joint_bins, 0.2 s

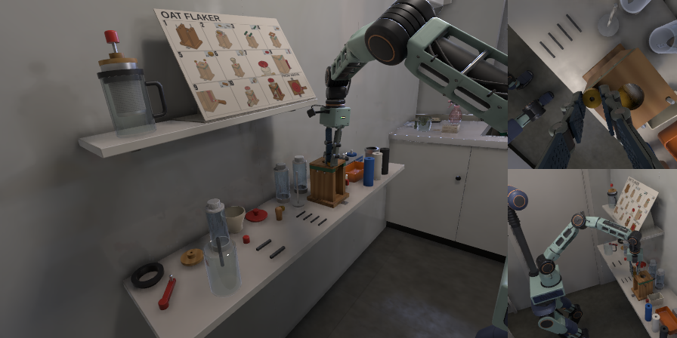R joints -10 48 -53 77 44 76 70, 578 -180 182, 3 9 -100, 90 -44 -2, 23. Torso joints 355. Base. Camera 108 597 480, 71 -62 -33, -68 -73 -11

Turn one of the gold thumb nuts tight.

121 134 113 129 139 132 207 32 128 128 128 128
